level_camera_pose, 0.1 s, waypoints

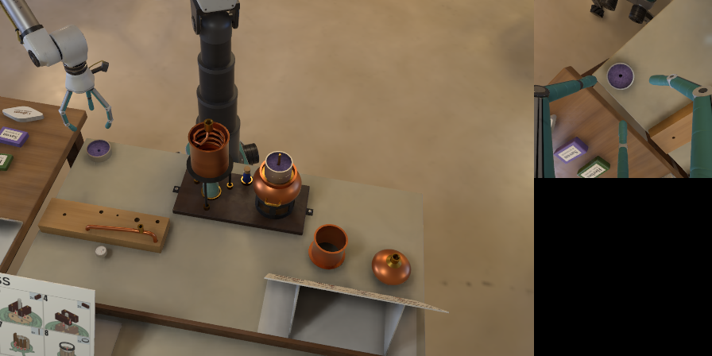R -467 1202 1136, -1 100 0, 18 0 -98, 95, tips 0 -54 200, 47 27 200, -47 27 199. Base. Camera 1365, 4 79 61, 100 -6 0
R383801534499600500518500402095t500500500i500500500m500500500 B500500500

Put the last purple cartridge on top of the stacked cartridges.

R381815536500600500512500401095m501500500
